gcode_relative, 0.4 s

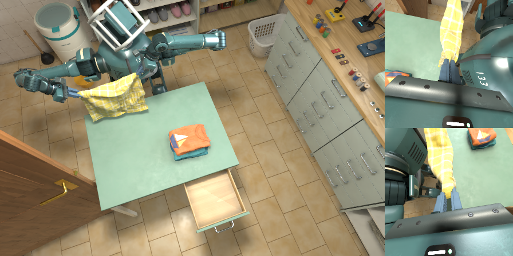R 252 -261 1130, -2 67 -74, 100 5 2, 11. L 230 46 1177, 0 -60 -80, -100 0 0, 2. Base. Camera 1015 108 2184, -39 10 -92, 26 97 0

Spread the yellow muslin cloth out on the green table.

T1 G91 G1 X6.2 Y1.1 Z-31.6 A-2.3 B0.3 C-0.3 S5.6
T2 G91 G1 X7.9 Y1.4 Z-19.6 A0.8 B0.0 C-0.2 S5.1
